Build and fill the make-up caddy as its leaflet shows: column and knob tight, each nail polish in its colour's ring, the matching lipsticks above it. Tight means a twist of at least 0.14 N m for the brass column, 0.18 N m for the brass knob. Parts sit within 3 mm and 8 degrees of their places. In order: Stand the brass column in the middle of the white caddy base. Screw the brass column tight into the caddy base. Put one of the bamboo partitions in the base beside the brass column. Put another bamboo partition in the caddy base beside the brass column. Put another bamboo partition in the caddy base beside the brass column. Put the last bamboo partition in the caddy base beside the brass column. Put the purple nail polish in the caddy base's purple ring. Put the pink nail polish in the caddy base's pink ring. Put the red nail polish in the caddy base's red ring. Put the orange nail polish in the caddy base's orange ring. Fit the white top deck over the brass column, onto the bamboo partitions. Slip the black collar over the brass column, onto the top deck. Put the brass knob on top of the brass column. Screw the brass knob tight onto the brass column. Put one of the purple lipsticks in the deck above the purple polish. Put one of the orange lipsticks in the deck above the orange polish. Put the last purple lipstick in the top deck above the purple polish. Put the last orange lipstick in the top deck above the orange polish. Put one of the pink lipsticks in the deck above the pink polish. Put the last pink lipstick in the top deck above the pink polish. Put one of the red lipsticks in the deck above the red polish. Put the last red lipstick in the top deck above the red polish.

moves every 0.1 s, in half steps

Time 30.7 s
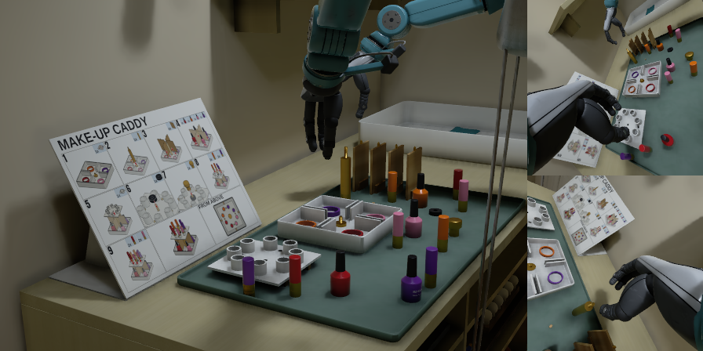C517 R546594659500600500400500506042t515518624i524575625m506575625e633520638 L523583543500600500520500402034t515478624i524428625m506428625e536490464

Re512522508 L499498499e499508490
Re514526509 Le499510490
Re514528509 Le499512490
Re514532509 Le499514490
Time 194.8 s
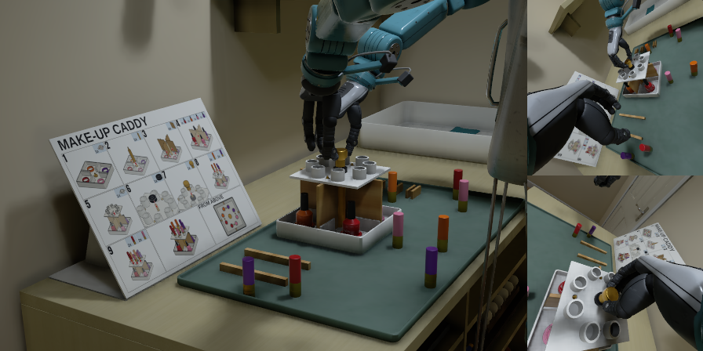C517 R537603611500600501408501460022t514526624i524563626m506563625e613526660 L522583543500600500520500402042t515482624i523425626m506425625e536510452

R503502497500580500500
R503500497500600500500
R503500497499610501500e478556455
R502500496501610501500
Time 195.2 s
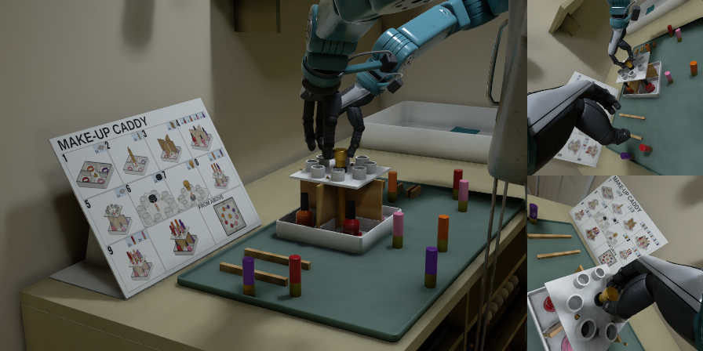C517 R537603611501600500401501517022t514526624i525563626m506563625e612537655 L522583543500600500520500402042t515482624i523425626m506425625e536510452

R502500496501610501500t505514496
R500500494500610500500e448536417
R499500496500610500500
R500500494501610499500e450516405
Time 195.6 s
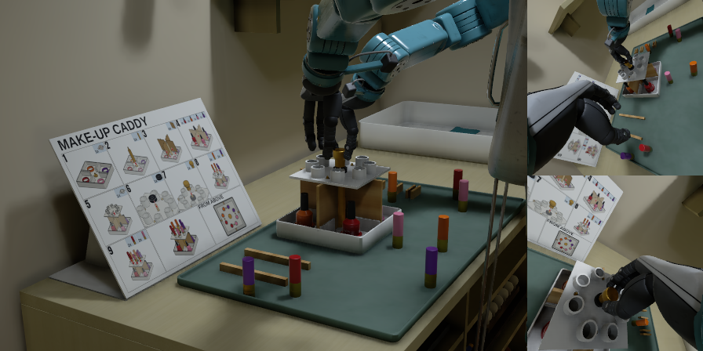C517 R537603611500600499453500588022t514525624i524562626m506562625e603546638 L523583543500600500520500402042t515482624i523425626m506425625e536510452

R500500494501610499500e446490406
R497500494501604499500e448472412
R497500494501586499500e459468426
R497500494500564500500t506515497m500493498
